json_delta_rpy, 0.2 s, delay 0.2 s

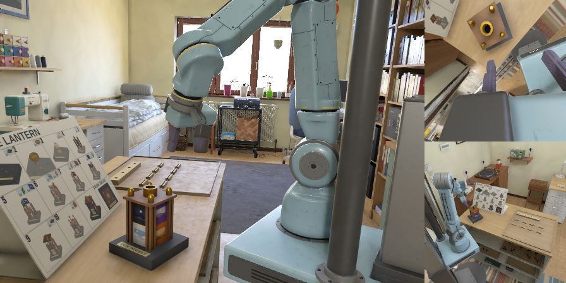R 281 270 260, 34 -8 -94, -24 -97 0, 72. Base. Camera -179 821 413, 54 -82 -19, -83 -56 4

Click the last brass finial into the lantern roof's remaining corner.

{"arm": {"position": {"x": -3.7, "y": -4.7, "z": 0.3}}}
